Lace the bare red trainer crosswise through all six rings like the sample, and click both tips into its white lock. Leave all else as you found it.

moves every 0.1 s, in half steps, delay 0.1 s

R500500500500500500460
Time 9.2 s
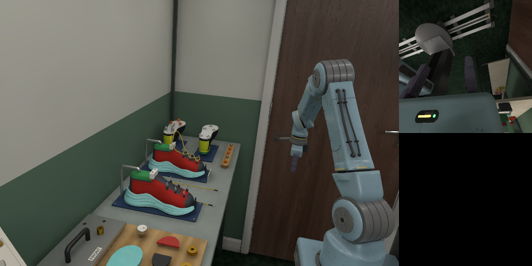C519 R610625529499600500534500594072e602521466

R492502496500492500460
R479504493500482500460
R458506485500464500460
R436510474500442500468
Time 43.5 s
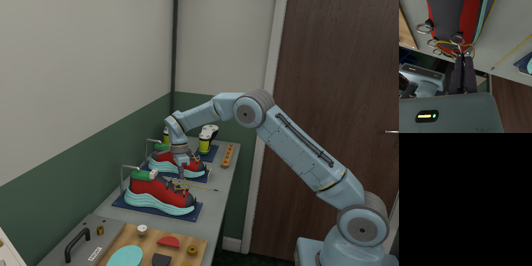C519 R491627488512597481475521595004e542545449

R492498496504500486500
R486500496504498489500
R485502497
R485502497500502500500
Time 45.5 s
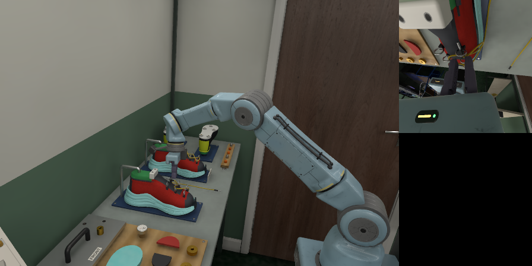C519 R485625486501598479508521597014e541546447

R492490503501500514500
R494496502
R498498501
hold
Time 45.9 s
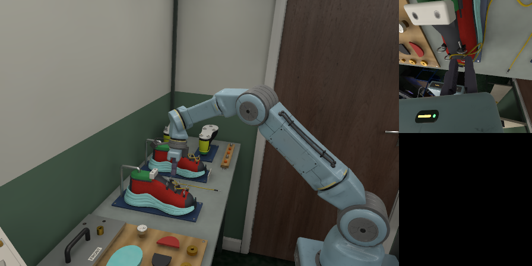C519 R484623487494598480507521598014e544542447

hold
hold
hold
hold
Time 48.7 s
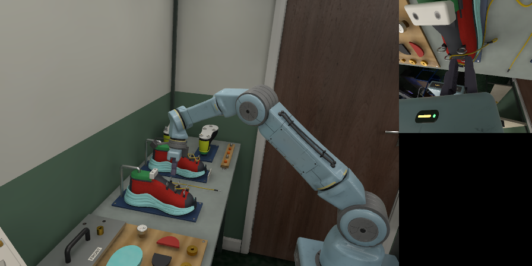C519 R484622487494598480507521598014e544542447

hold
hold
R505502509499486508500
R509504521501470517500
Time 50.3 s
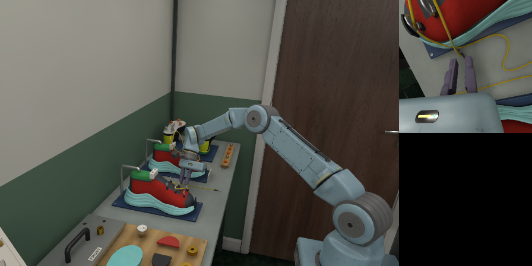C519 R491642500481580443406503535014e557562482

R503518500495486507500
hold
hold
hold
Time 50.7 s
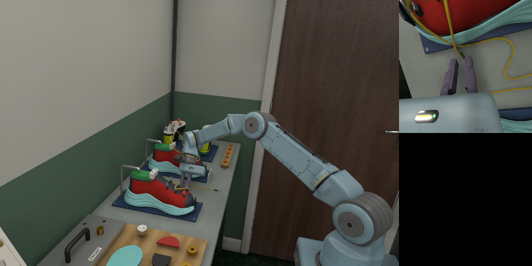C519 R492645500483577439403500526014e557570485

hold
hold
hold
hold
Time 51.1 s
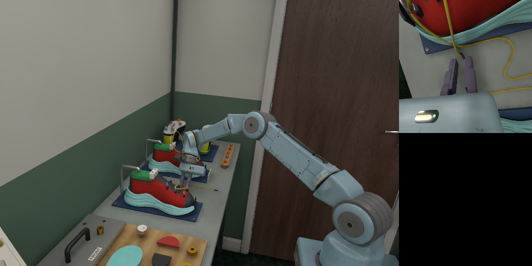C519 R492645500483577439403500526014e557569485

hold
hold
hold
hold
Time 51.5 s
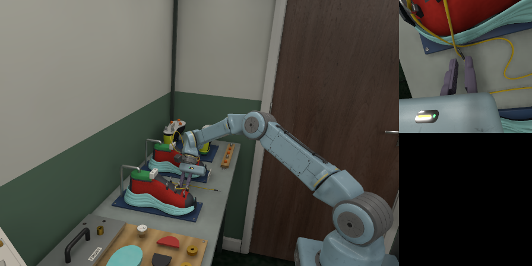C519 R492645500483577439403500526014e557569485

hold
hold
hold
hold
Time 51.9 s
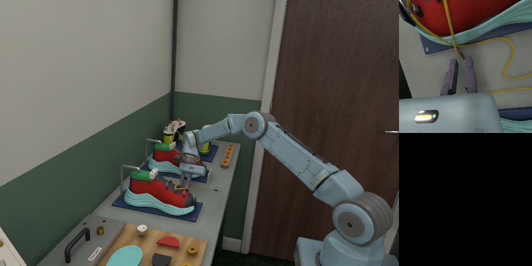C519 R492645500483577439403500526014e557569485

R500506497500496500500
R501514492500494500500
R500524484500492500500
R502528483500490500500
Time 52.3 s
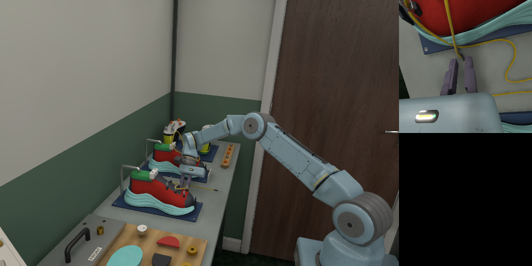C519 R492647499485577439403500523014e556570485

R501526489502492499500
R499518496
R500512500
R500510500
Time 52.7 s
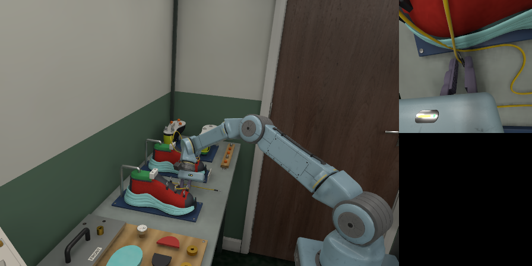C519 R492652497488578438402500519014e555573484

hold
hold
R500500500500500500486
hold
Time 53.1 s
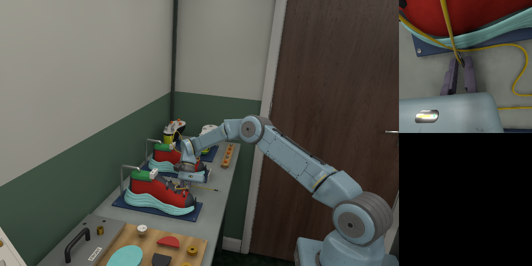C519 R492653497488578438402500519014e554573485

hold
hold
hold
hold
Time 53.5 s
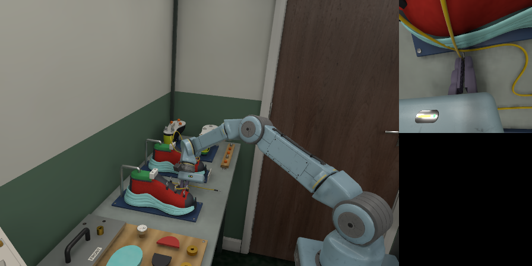C519 R492653497488578438402500519004e554573485

hold
hold
R502494512
R503484520498504501500
R507470528498520501500
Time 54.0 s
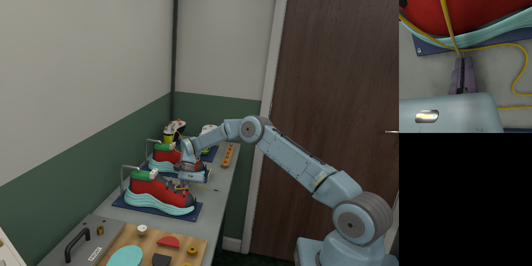C519 R492652498488578438402500519004e554574485

R506458531497538502500
R507462528495552504500
R506478523495562504500
R506490518497568505500
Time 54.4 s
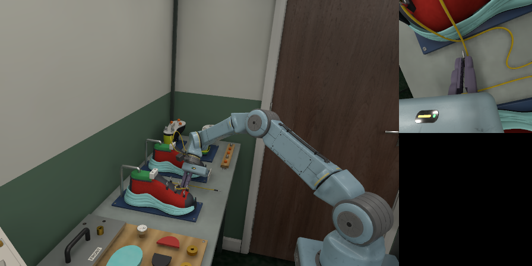C519 R493645504472576442410499543004e561566486

R507494515498568507500
R507496515497568505500
R505496516497568505500
R505496516498566507500
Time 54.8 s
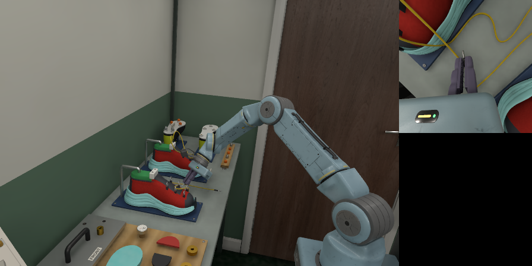C519 R494644507444573461442499581004e570554485

R506498513498562507500e541470501
R507500512498552504500e538482506
R506500511498540501500e540496515
R502502509500534503500e550510527
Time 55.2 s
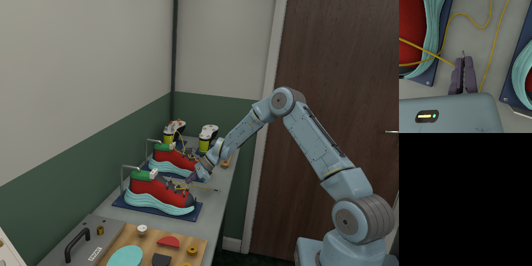C519 R496643510430570489484499599004e578547485

R503502510500532503500e567530546
R504516502497524500500e579560565
R502516503497520500500e586586573
R500510510501520502500e577590562
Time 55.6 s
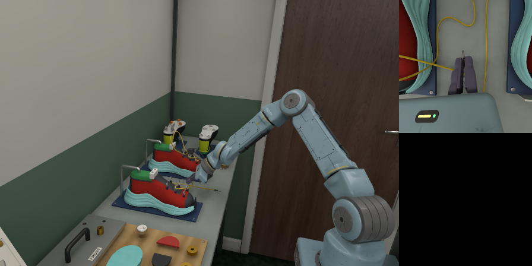C519 R496645511429570505507500600004e591554494

R502508512502518503500e551576541
R497510510502518503500
R499512508500518503500
R493520508500512503500
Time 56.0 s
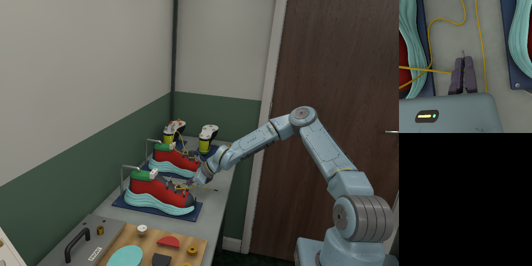C519 R496647513429569515521500598004e603570504

R485530507501506502500
R477530506
R477514506500500500510
R482504506500500500508
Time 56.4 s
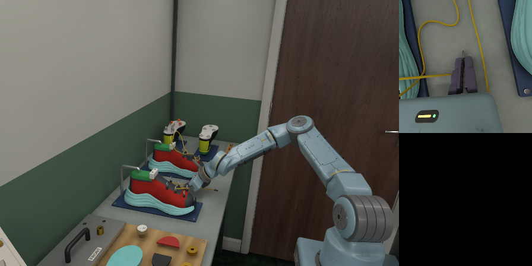C519 R494652515429568520527500596004e602579507

R491502502
hold
hold
R500494500499500498500
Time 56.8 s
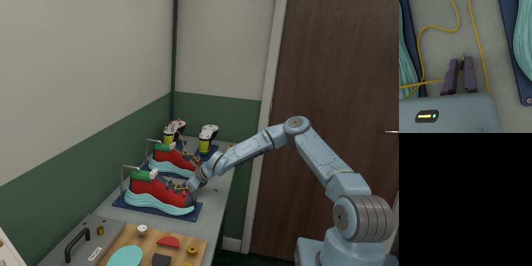C519 R491653516429568520527500596014e600580506

R501484502499500496500
R503482500498500491500
R503488500496500485500
R503494500495500481500e449430461
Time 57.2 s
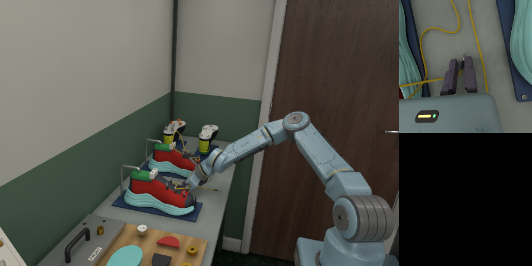C519 R492650516432571519527500596014e597573504

R503494500495502481500
R503494500494504479500
R503494500493502478500
R505498496490502475500
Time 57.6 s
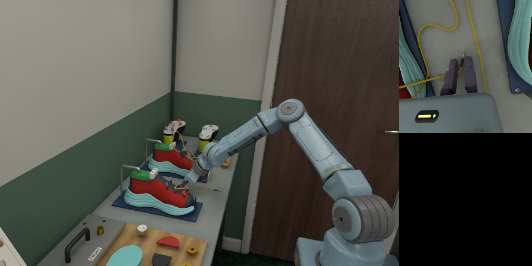C519 R492649516443580517528500596014e588561497

R506500498489502470500
R503498495490502467500
R506496495490502465500
R506496495489504463500
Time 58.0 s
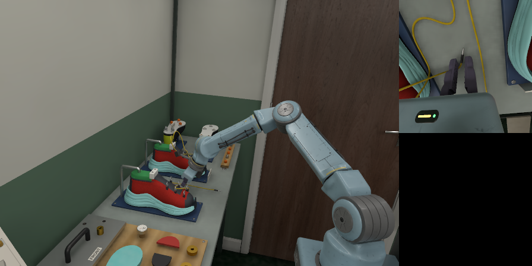C519 R493649515462592511529501596014e584564497

R505496496487504464500
R506498498488502466500
R506498498491502469500
R503496498493502472500
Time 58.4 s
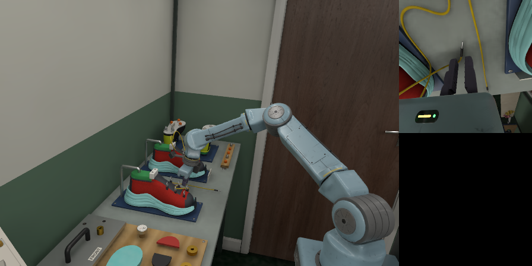C519 R495648515487599503531501595014e574566494

hold
R502500499
hold
hold
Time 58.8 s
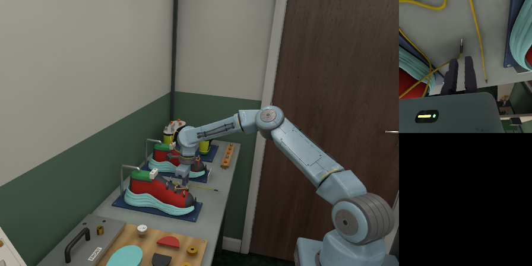C519 R495647514500600500532500595014e569568492

R498500501499500498500
hold
R500500500500500500500
hold
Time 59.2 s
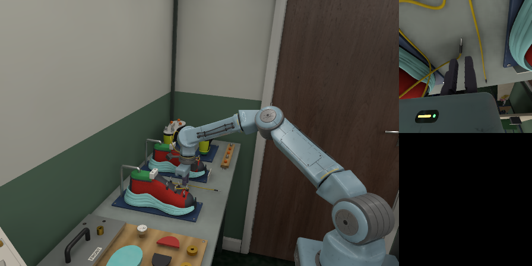C519 R495647514500600500532500595014e568568492

hold
hold
hold
hold
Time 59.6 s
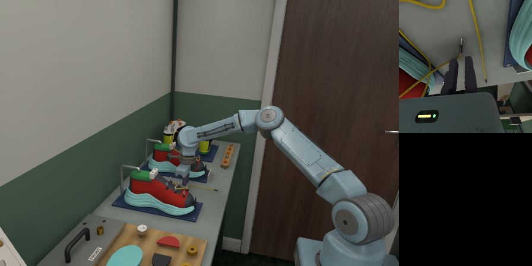C519 R495647514500600500532500595014e569568492

hold
hold
hold
hold
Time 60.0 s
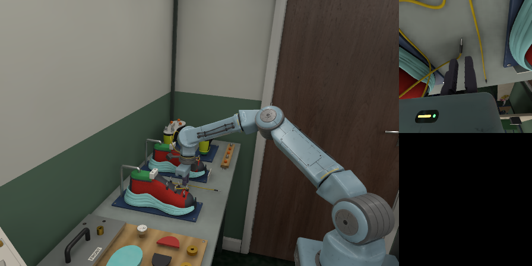C519 R495647514500600500532500595014e569568492

hold
hold
hold
hold
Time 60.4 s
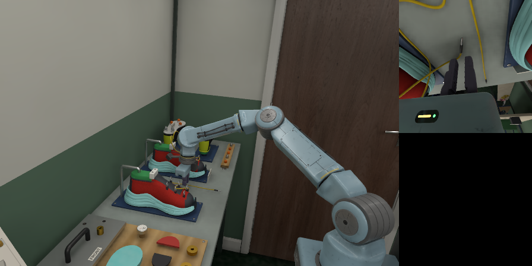C519 R495647514500600500532500595014e569568492

hold
hold
hold
hold
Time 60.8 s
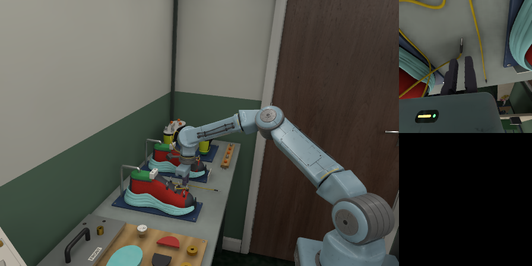C519 R495647514500600500532500595014e569568492

hold
hold
hold
hold
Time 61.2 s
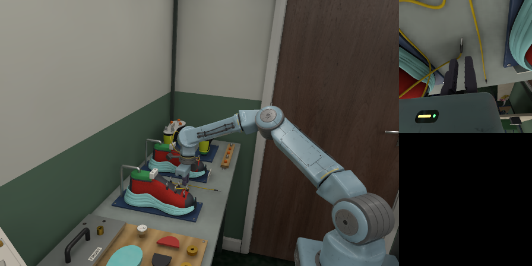C519 R495647514500600500532500595014e569568492

hold
hold
hold
hold
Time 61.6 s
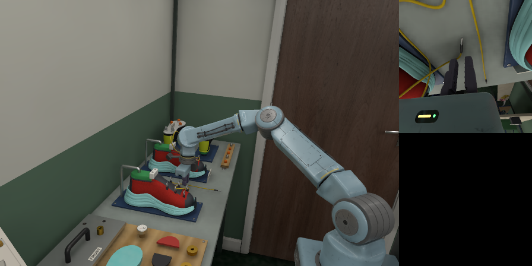C519 R495647514500600500532500595014e569568492

hold
hold
hold
hold
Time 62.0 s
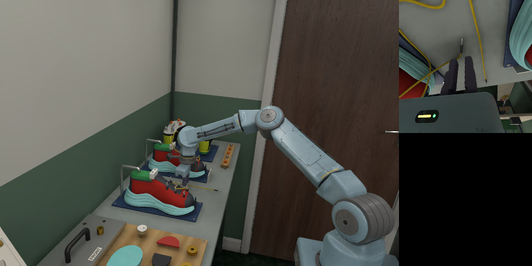C519 R495647514500600500532500595014e569568492

hold
hold
hold
hold
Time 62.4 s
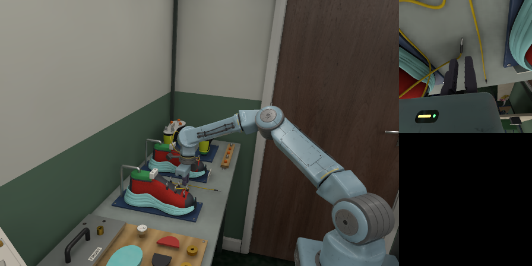C519 R495647514500600500532500595014e569568492

hold
hold
hold
hold
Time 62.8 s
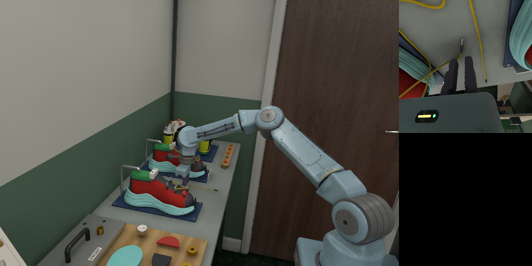C519 R495647514500600500532500595014e569568492

hold
hold
hold
hold
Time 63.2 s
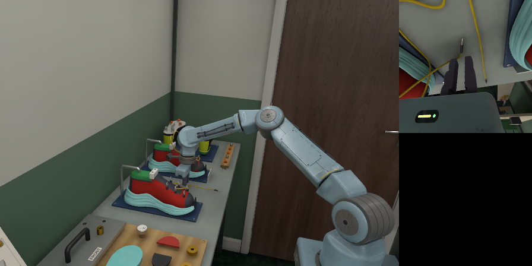C519 R495647514500600500532500595014e569568492

hold
hold
hold
hold
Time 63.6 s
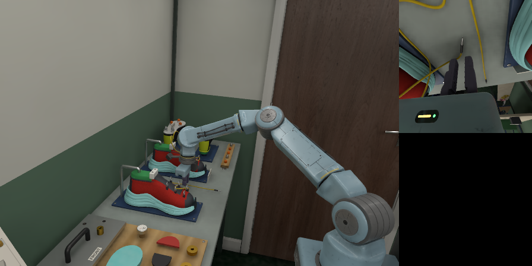C519 R495647514500600500532500595014e569568492

hold
hold
hold
hold
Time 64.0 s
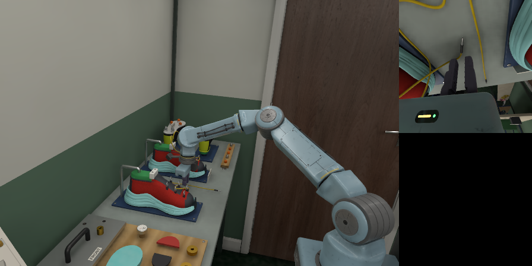C519 R495647514500600500532500595014e569568492

hold
R500506497500510500500
R502512496500522500500
R501516494500530500500
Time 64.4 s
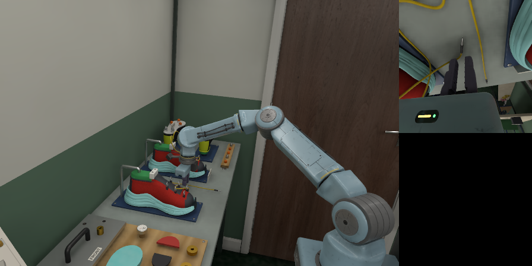C519 R495648514500600500535500594014e568568492

R502518493500532500500e501508504
R503520495500532500500e506516511
R505520496500528500500e502510506
R500518497500518500500
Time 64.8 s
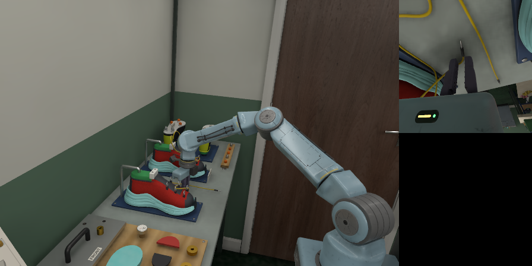C519 R496652513500600500555500583014e568569492

R499514498500506500486
R500508500
hold
hold
